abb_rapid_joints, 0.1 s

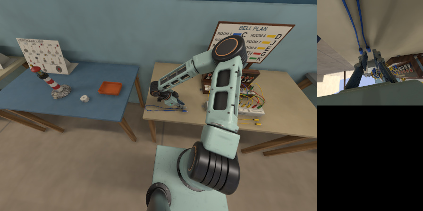R joints 14 64 54 118 92 -90 -9, 431 22 39, 17 -66 -73, 97 24 0, 22. Torso joints 403. Base. Camera -10 144 686, 54 7 -84, 13 -99 0
MoveAbsJ [14.0,64.3,53.5,118.5,91.7,-90.0,-8.9], vmax, fine, tool0;
g_MoveTo 21.9;
Set_torso [403.1];
Set_base [0.0,0.0,0.0];

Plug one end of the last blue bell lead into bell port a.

MoveAbsJ [13.4,65.6,52.3,118.1,90.5,-89.2,-8.2], vmax, fine, tool0;
Set_base [0.0,-0.1,0.0];
